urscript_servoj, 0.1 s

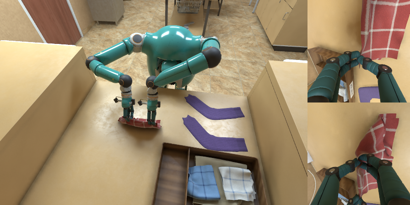R joints 78 65 -58 117 62 -79 -109, 529 -180 88, 47 7 -88, -88 3 -47, 0, tips 0 -4 142, 12 7 144, -12 7 145. L joints 127 29 -106 94 -97 64 -86, 534 -29 105, 47 6 -88, -88 3 -47, 0, tips 0 4 142, 12 -5 144, -12 -6 144. Torso joints 458. Base. Camera 1010 120 878, -62 -17 -77, -22 98 -5
servoj([1.3595, 1.1398, -1.0071, 2.0503, 1.0794, -1.3780, -1.9065]) # right
rq_move(255) # right
set_thumb([0.000, -0.004, 0.142]) # right
set_index([0.012, 0.007, 0.144]) # right
set_middle([-0.012, 0.007, 0.145]) # right
servoj([2.2133, 0.5122, -1.8488, 1.6466, -1.6939, 1.1213, -1.5056]) # left
rq_move(255) # left
set_thumb([0.000, 0.004, 0.142]) # left
set_index([0.012, -0.005, 0.144]) # left
set_middle([-0.012, -0.006, 0.144]) # left
set_torso([0.458])
set_base([0.000, 0.000, 0.0000])

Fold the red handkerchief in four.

servoj([1.3873, 1.1579, -0.9671, 1.9760, 1.2046, -1.3650, -1.9950]) # right
set_thumb([0.000, 0.010, 0.134]) # right
set_index([0.012, -0.006, 0.138]) # right
set_middle([-0.012, -0.006, 0.138]) # right
servoj([2.2431, 0.4878, -1.8092, 1.5330, -1.5786, 1.1988, -1.6429]) # left
set_thumb([0.000, -0.010, 0.134]) # left
set_index([0.012, 0.007, 0.138]) # left
set_middle([-0.012, 0.007, 0.138]) # left
